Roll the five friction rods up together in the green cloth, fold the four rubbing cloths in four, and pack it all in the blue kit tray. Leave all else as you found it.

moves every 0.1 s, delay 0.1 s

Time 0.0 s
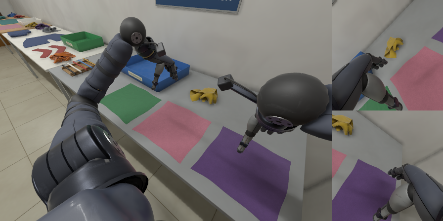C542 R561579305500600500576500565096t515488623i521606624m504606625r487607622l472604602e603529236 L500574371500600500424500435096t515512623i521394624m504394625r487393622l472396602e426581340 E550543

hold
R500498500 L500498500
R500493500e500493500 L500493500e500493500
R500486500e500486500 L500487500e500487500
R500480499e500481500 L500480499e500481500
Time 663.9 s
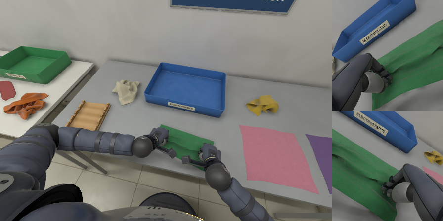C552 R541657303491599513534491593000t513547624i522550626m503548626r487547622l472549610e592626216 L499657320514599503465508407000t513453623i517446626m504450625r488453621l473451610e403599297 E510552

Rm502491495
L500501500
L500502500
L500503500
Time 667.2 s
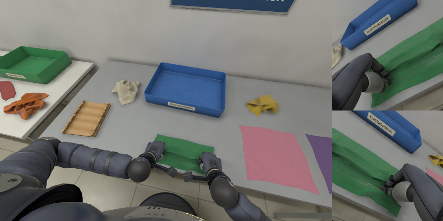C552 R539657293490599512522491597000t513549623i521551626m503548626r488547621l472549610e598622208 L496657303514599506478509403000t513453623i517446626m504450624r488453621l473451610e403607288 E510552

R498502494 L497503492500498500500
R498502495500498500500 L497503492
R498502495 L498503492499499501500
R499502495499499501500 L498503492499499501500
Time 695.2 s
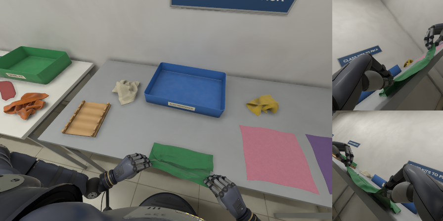C552 R542648275449554567467416543000t513542625i520551626m503550626r487547622l473549609e630589213 L481651292574554540452584475000t515457626i520447626m504451627r487453622l472451610e380589276 E510552

R502490509494500496500 L502492506496500507500
R502490510494500496500 L502492507496500507500
R503490511494500495500 L502493508496500507500
R503492511493500494500 L502494508496500508500
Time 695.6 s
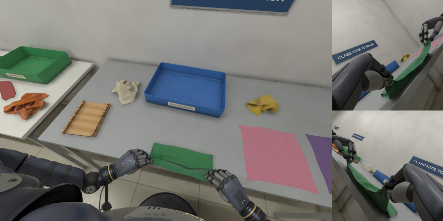C552 R543644279453564561461423550000t513542625i520551626m503550626r487547622l473549609e633583214 L482648295568564536444577470000t515457626i520447626m504451627r487453622l472451610e377583276 E510552

R502493511492501494500 L503494509496500509500
R502494512492501494500 L503495509495499509500
R503495513492501494500 L503496509495499509500
R503495513491502494500 L503496509495499509500
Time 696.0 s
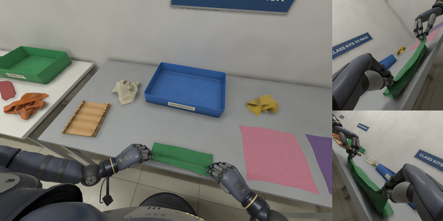C552 R544642284460575553455433560000t513542625i520551626m503550626r487547622l473549609e635579214 L483647299558575532434566464000t515457626i520447626m504451627r487453622l472451610e375579275 E510552

R503496513491502493500 L503496510495498509500
R502497513491502493500 L503497510495498510500
R502498514491502494500 L503498510495498510500
R502498514491502494500 L504499510494498510500
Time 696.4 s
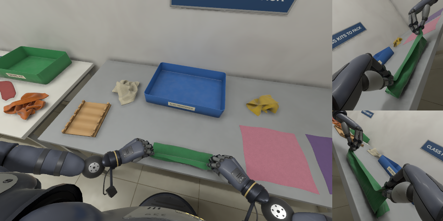C552 R546641290469585544451447569000t513542625i520551626m503550626r487547622l473549609e635578217 L484646303546585527427553458000t515457626i520447626m504451627r487453622l472451610e375577277 E510552

R502500514491502493500 L504500509494498510500
R502502513490503493500 L503501509494497510500e509493521
R502504513490503494500 L503502509494497510500e511492524
R502505512490503494500 L503503509494497510500e513492525
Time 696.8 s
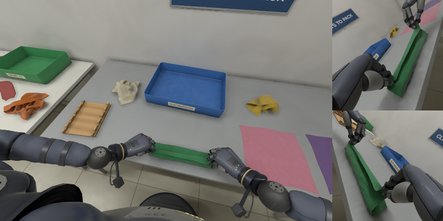C552 R547642295479592532449462577000t513542625i520551626m503550626r487547622l473549609e636579225 L485646307532592520422538451000t514457625i521447626m504451627r487453622l472451610e378574285 E510552

R502505512489503493500 L503503509493497511500
R502505512489503493500 L503503508493497511500
R502506511489503493500 L502504507493497511500
R501506509488504493500 L502504507492496511500
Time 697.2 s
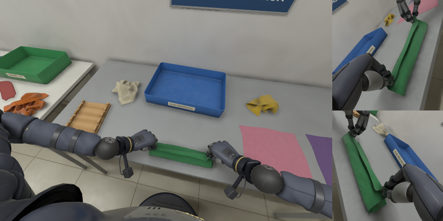C552 R548645300490598518450480584000t514542625i520552626m503550626r487547622l473549609e634581235 L486648310517598512419520445000t514457625i521446627m504451627r487453622l472451610e385571296 E510552

R501506509488504493500 L502504507492496511500
R501507508489503494500 L502504506493497510500
R501506505492502496500 L502503504495497508500
R501503503495502497500 L501502502496498506500
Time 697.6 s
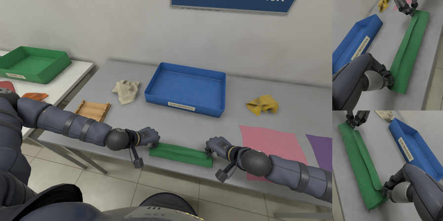C552 R548648302498600502453497588000t514542625i520552626m503550626r487547622l473549609e632583244 L486649312503600502420503439000t514457625i521446627m504450627r487453622l472451610e393567305 E510552

hold
R500500500
hold
hold
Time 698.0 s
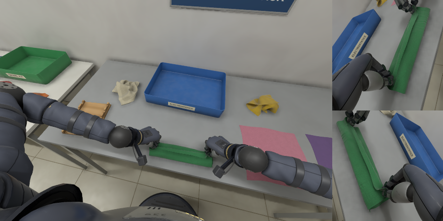C552 R548648303500600500453500588000t514542625i520552626m503550626r487547622l473549609e631583246 L486650312500600500421500439000t514456625i521446627m504450627r487453622l472451610e395566307 E510552

hold
hold
R501500500
hold
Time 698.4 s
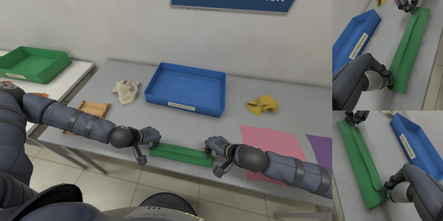C552 R548648303500600500453500588000t514542625i520552626m503550626r487547622l473549609e631583246 L486650312500600500421500439000t514456625i521446627m504450627r487453622l472451610e394566307 E510552

hold
hold
hold
hold
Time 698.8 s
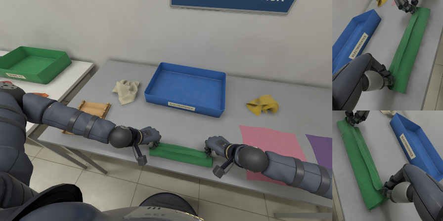C552 R548648303500600500453500588000t514542625i520552626m503550626r487547622l473549609e631583246 L486650312500600500421500439000t514456625i521446627m504450627r487453622l472451610e394566307 E510552

hold
hold
hold
hold
hold
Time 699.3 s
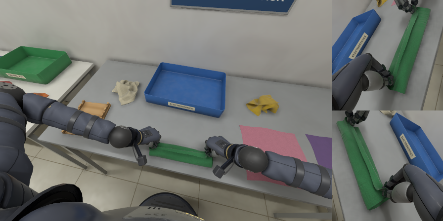C552 R548648303500600500453500589000t514542625i520552626m503550626r487547622l473549609e631583246 L486650312500600500421500439000t514456625i521446627m504450627r487453622l472451610e394566307 E510552

hold
hold
hold
hold
hold
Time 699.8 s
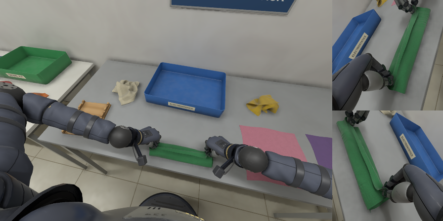C552 R548648303500600500453500589000t514542625i520552626m503550626r487547622l473549609e631583246 L486650312500600500421500439000t514456625i521446627m504450627r487453622l472451610e394566307 E510552

hold
hold
hold
hold
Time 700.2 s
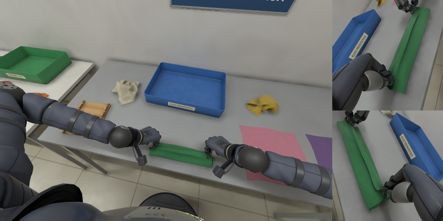C552 R548648303500600500453500589000t514542625i520552626m503550626r487547622l473549609e631583246 L486650312500600500421500439000t514456625i521446627m504450627r487453622l472451610e394566307 E510552

hold
hold
hold
hold
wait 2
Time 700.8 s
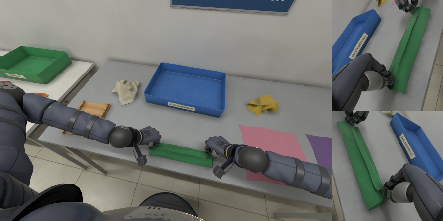C552 R548648303500600500453500589000t514542625i520552626m503550626r487547622l473549609e631583246 L486650312500600500421500439000t514456625i521446627m504450627r487453622l472451610e394566307 E510552

hold
hold
hold
hold
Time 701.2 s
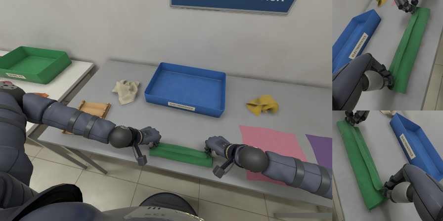C552 R548648303500600500453500589000t514542625i520552626m503550626r487547622l473549609e631583246 L486650312500600500421500439000t514456625i521446627m504450627r487453622l472451610e394566307 E510552

hold
hold
hold
hold
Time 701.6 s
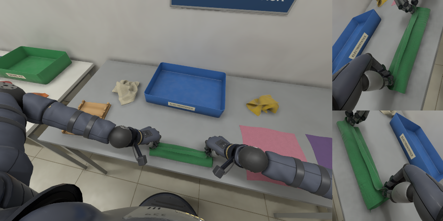C552 R548648303500600500453500589000t514542625i520552626m503550626r487547622l473549609e631583246 L486650312500600500421500439000t514456625i521446627m504450627r487453622l472451610e394566307 E510552

hold
hold
hold
hold
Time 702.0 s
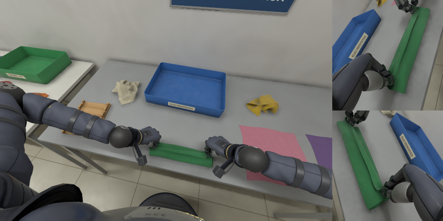C552 R548648303500600500453500589000t514542625i520552626m503550626r487547622l473549609e631583246 L486650312500600500421500439000t514456625i521446627m504450627r487453622l472451610e394566307 E510552

hold
hold
hold
hold
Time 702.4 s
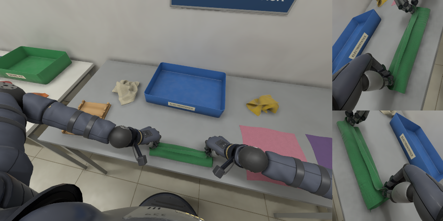C552 R548648303500600500453500589000t514542625i520552626m503550626r487547622l473549609e631583246 L486650312500600500421500439000t514456625i521446627m504450627r487453622l472451610e394566307 E510552

hold
hold
hold
hold
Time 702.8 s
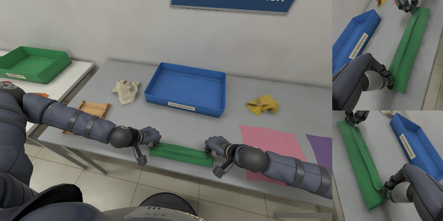C552 R548648303500600500453500589000t514542625i520552626m503550626r487547622l473549609e631583246 L486650312500600500421500439000t514456625i521446627m504450627r487453622l472451610e394566307 E510552

hold
hold
hold
R501500501497501498500 L500500502498498503500
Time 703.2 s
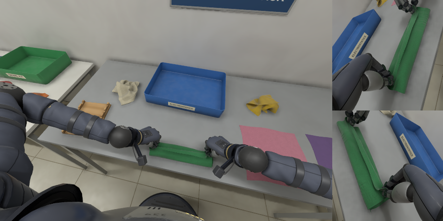C552 R548648303500600500453500589000t514542625i520552626m503550626r487547622l473549609e631583246 L486650312500600500421500439000t514456625i521446627m504450627r487453622l472451610e394566307 E510552

R501500503494503497500 L500500503496497505500
R501501505491504496500 L501500504494496507500
R501502505489505495500 L501500504492495509500
R502501505488505495500 L501501505492495510500
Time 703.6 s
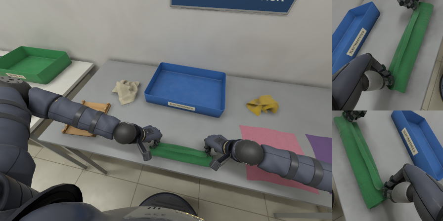C552 R548649304505599488459513590000t514542625i520552626m503550626r487547622l473549609e628584252 L486650313491599491425487435000t514456625i521446627m504450627r487453622l472451610e400563312 E510552

R502501504488505495500 L501501505492495510500e523486516
R502502504488505495500 L501501505491495510500e524486515
R502503505489505494500 L501501505491495510500e523488513
R502503505488505494500 L500502505491495510500e522491511
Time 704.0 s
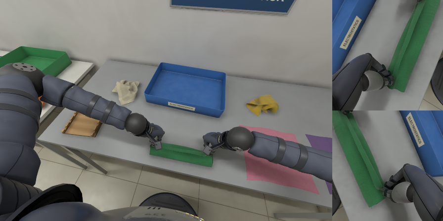C552 R549649305511595471467531589000t514542625i520552626m503551627r487547622l473549609e624585261 L487650315479595477433469433000t514456625i521446627m504450627r487453622l472451610e410558318 E510552

R502503505488504495500 L499502506491495510500e521490510
R503503505488504496500 L499503506491496509500e519494508
R503504505487505496500 L500503505491496509500
R504505505487505495500 L499503505490496510500
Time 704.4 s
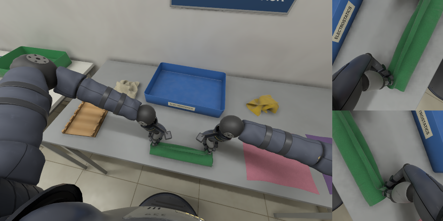C552 R549650306513587453474549583000t514543625i520552626m503551627r487547622l473549609e619586269 L487651316469588463442452434000t514456625i521446627m504449628r487453622l472451610e418555322 E510552

R504505505488504495500 L499504506491496509500
R503504504491503496500 L499503504493497507500
R503503502494502497500 L498502502495498505500
R503501501
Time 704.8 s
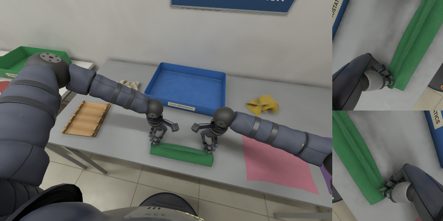C552 R549652308515579441481561577000t514543625i520552626m503551627r487547622l473549609e614587274 L488651317463580452451439438000t514456625i521446627m504449628r487453622l472451610e424556323 E510552

L497501500
hold
hold
hold
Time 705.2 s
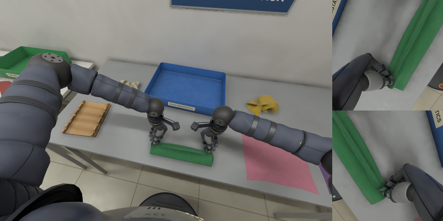C552 R549651308515579440481562576000t514543625i520552626m503551627r487547622l473549609e614587274 L488652318463579451451439438000t514456625i521446627m504449628r487453622l472451610e424556324 E510552

hold
hold
hold
hold
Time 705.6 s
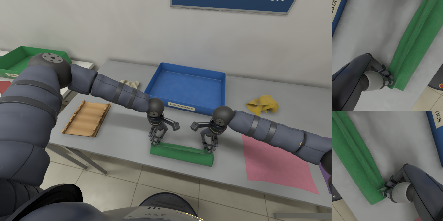C552 R549651308515579440481562576000t514543625i520552626m503551627r487547622l473549609e614587274 L488652318463579451451439438000t514456625i521446627m504449628r487453622l472451610e424556324 E510552

hold
hold
hold
hold
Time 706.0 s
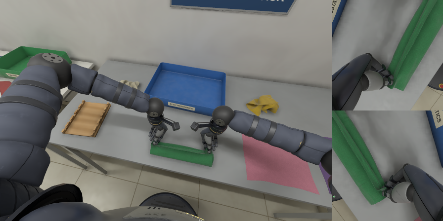C552 R549651308515579440481562576000t514543625i520552626m503551627r487547622l473549609e614587274 L488652318463579451451439438000t514456625i521446627m504449628r487453622l472451610e424556323 E510552

L497501500500500502500
R503502500 L498502501
R502503501 L498503501
R502503501 L498503501500501502500
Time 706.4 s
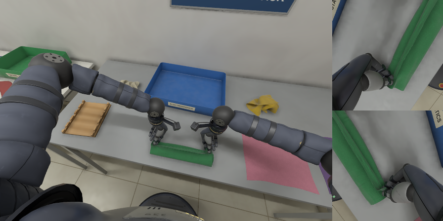C552 R549652308515579440481562576000t514543625i520552626m503551627r487547622l473549609e614587274 L488652318463579451452439438000t514456625i521446627m504449628r487453622l472451610e425556324 E510552

R501502501 L498503501
hold
R502501500
hold
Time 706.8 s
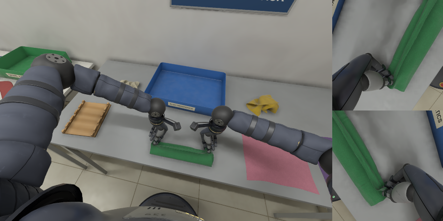C552 R549652309515579440481562576000t514543625i520552626m503551627r487547622l473549609e614587275 L488652318462578451452438438000t514456625i521446627m504449628r487453622l472451610e426556324 E510552

hold
hold
Rt503517493i500488495m501493496r500501500l500501500 L498500500t502482493i499514495m500508495r500499500
R502500500t502510496i500493497m501497497r500503500l500503500 L498499500t502489496i500510496m500505496r500498500l500498500
R503499500500501500500t501495499i500507501m501507499r500506499l499511500 L498499500t501506499i500497499m500494497r500492500l499488501
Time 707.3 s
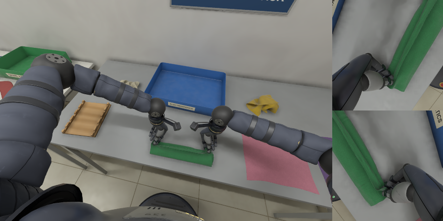C552 R549652309515579440481562576000t515543625i521552626m503551627r487547622l473550609e614587275 L488652318461578451452438438000t515456625i521446627m503449628r487452622l472451610e426556324 E510552

Rt500497500i500501500m501502499r500506500l500506500 L498499500t500501499i499502499m501500498r500496500l500496500
R501499500t501488500i500512500m501510499r500513501l500511500 L499498500t500510499i499494499m501492499r500490500l500490500
Rt500490500i500509499r500509500 Lt500513499i499491499m500491500r500491500l501495499
R500499500t500493500i500506499m500506500r500507500l500506500 Li500490498r500492500l501495499
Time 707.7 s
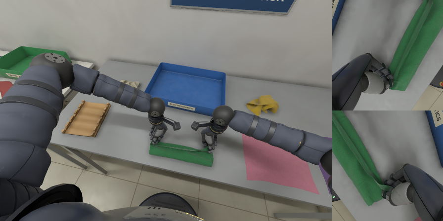C552 R550652309515579440482562577009t515535624i521560626m504559625r487558622l472561609e614587274 L487652318461578451452438438004t515462624i521443625m504444625r487443621l472441610e425556324 E510552

Rt500498500i500500499 Lt500505500i500496500r500496500l500496500
R500499500 Lt500500501
Li500501501
hold
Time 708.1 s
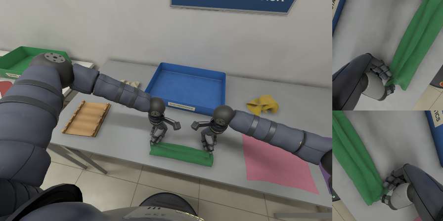C552 R550652309515579440482562577016t515531624i521562625m504563625r487562622l472565609e614587274 L487652318461578451452438438017t515469625i521437625m504437625r487437621l472436610e425556324 E510552

Lt500499500
hold
R500500502r500501500 L500499502501500499500
R501499505501501500500 L501498506502499498500
R502497509504502501500t500499500i500501500m500501500l500501500 L502497509504498497500t500501500i500499500m500499500r500499500l500499500
R503495511507503501500e506494498 L502495512505497495500
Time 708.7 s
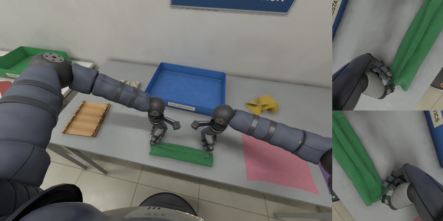C552 R550651310514580441482561578016t515531624i521562625m504563625r487563622l472565609e614586274 L488651320463580453452440436017t515469625i521437625m504437625r487437621l472435610e424555324 E510552

R503493508510505501500r500501500l500501500 L500493509508495494500r500499500l500499500
R501491502513507501500 L499491503511492493500e485490496
R499489497515508501500i500501500l500501500 L499489498513491492500r500499500l500499500e484492495
R498488495515509501500 L500488497514491492500
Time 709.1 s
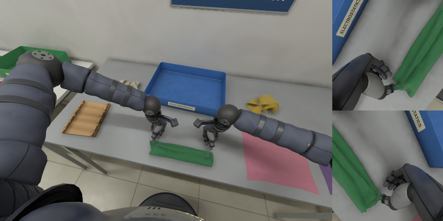C552 R551648313508589454488546588018t515530624i521563625m504563625r487564622l472566609e619584270 L488648323475589462453454425018t515470625i521436625m504437625r487436621l472434610e418552321 E510552

R498488495515509501500t500499500m500501500 L501488496514491492500t500501500m500499500
R498489494516509501500 L502489496513491492500
R497490493514507501500 L502490497511492494500
R497493494509505501500 L501492498509495496500
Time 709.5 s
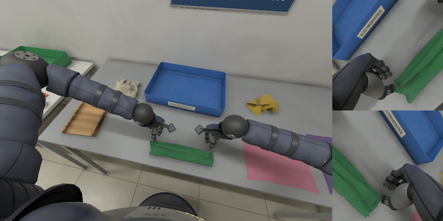C552 R550643312501597476500524597020t515529624i521564625m504564625r487564622l472566609e623585264 L490643322490597478460476412020t515471625i521436625m504436625r487435621l472434610e412554319 E510552

R499496496505503501500 L501496498505497497500
L501499499
hold
hold
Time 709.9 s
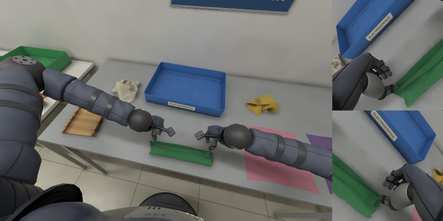C552 R549641311500598482504518598020t515529624i521564625m504564626r487564622l472566609e623585263 L490641322494599484463483409020t515471625i521436625m504436625r487435621l472434610e411555319 E510552

hold
R498500497503501500500 L505500496503499498500
R497500494507502501500 L511500492506498496500
R496501490511503502500 L516501488509498494500
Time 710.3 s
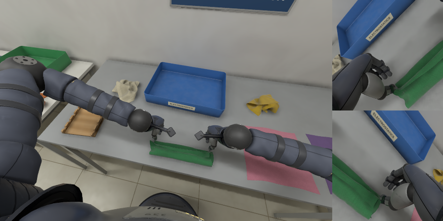C552 R548641310499599485504515599020t515529624i521564625m504564626r487564622l472566609e623586261 L492641321496599487463487408020t515471625i521436625m504436625r487435621l472434610e412557319 E510552

R496502488514503502500 L518502486512497493500
R496503487515503503500 L517503484513497491500e516526502
R496504487516503503500 L514504484513497491500e515528500
R496505487516504503500 L509506485513496491500e513530498
